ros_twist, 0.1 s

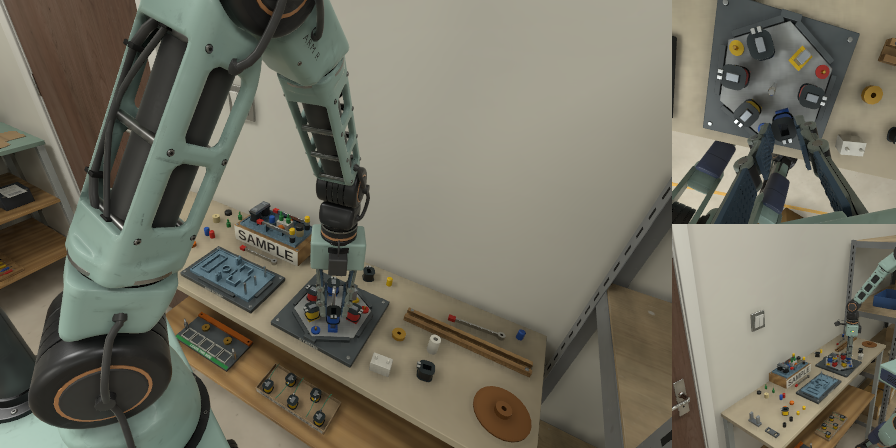R 388 77 925, 1 -1 -100, 78 -62 1, 29. Base. Camera 58 -297 1467, 54 63 -56, 78 -62 6

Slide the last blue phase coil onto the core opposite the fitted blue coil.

twist: {linear: {x: 0.001, y: 0.000, z: -0.017}, angular: {x: 0.00, y: 0.00, z: 0.00}}
gripper: {position: 0.022}
cmd_vel: {linear: {x: 0.000, y: 0.000}, angular: {z: 0.00}}
